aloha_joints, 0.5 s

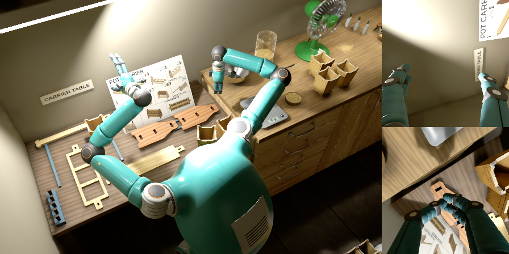R joints 119 113 -78 113 110 -98 -108, 395 -425 185, 0 0 -100, -73 69 0, 0, tips 0 -5 144, 12 4 146, -12 3 146. L joints 114 38 -36 113 21 -103 40, 587 22 458, 99 -11 -11, -7 31 -95, 126, tips 0 75 145, 12 -74 147, -12 -74 147. Torso joints 391. Base. Camera -506 579 1443, 49 -44 -75, -69 -73 -2
[1.995, 0.671, -0.625, 1.978, 0.360, -1.795, 0.694, 1.00, 0.000, 0.075, 0.145, 0.012, -0.074, 0.147, -0.012, -0.074, 0.147, 2.072, 1.965, -1.356, 1.974, 1.924, -1.708, -1.882, 0.00, 0.000, -0.005, 0.144, 0.012, 0.004, 0.146, -0.012, 0.003, 0.146, 0.391, 0.000, 0.000, 0.000]

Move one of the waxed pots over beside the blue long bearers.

[1.961, 0.783, -0.751, 1.960, 0.783, -1.405, 0.670, 1.00, 0.000, 0.075, 0.145, 0.012, -0.074, 0.147, -0.012, -0.074, 0.147, 2.072, 1.965, -1.357, 1.975, 1.924, -1.707, -1.882, 0.00, 0.000, -0.005, 0.144, 0.012, 0.003, 0.146, -0.012, 0.002, 0.146, 0.391, 0.000, 0.000, 0.000]
